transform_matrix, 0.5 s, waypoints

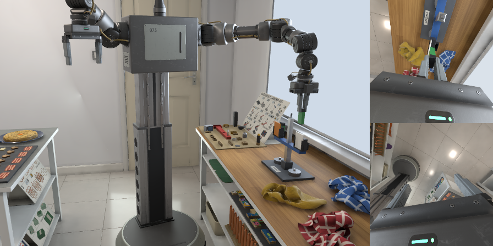R 460 -420 558, 0 0 -100, 48 -88 0, 110. L 584 472 336, 2 -1 -100, 23 97 0, 13. Base. Camera 1603 -534 629, -89 38 -26, 40 92 0
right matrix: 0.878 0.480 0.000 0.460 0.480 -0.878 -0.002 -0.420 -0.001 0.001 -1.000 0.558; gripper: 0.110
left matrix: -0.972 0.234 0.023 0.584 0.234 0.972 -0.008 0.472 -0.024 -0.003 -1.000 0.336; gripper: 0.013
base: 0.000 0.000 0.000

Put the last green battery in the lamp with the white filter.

right matrix: 0.878 0.479 0.000 0.460 0.479 -0.878 -0.001 -0.420 -0.001 0.001 -1.000 0.558
left matrix: -0.972 0.234 0.025 0.599 0.234 0.972 -0.004 0.489 -0.026 0.002 -1.000 0.297; gripper: 0.000
